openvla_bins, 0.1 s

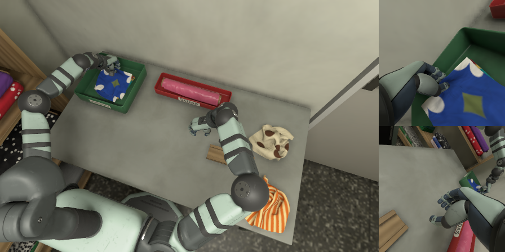R 45 31 910, 9 43 90, -98 -11 15, 33, tips 12 16 104, 18 62 105, 3 63 105, -11 63 102. L -365 -278 1117, 1 40 91, -34 86 -38, 0, tips 13 -35 103, 18 -47 105, 4 -48 105, -11 -44 102. Base. Camera 957, -1 -41 -91

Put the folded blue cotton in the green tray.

128 128 128 128 128 128 106 128 128 128 128 128 128 128 128 128 128 128 128 128 128 130 128 126 129 0 128 128 128 128 128 128 128 128 128 128 128 128 128 128 128
